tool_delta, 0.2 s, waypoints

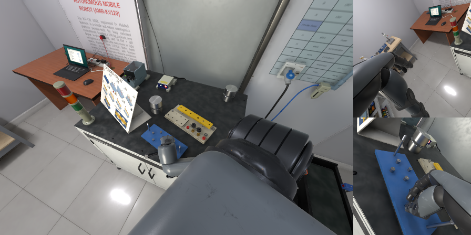R -58 703 341, -1 100 3, -2 -3 100, 4, tips 17 37 124, 25 59 124, 6 56 125, -13 42 57. L -544 121 -104, 0 100 0, 73 0 -68, 96, tips 17 13 122, 29 -106 123, 6 -107 125, -18 -107 121. Base. Head -47 51. Camera 756, 0 78 63, 100 0 0

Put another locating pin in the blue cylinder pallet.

R500500504500500500496t501515495i499493498m500493497r500500500 E500500
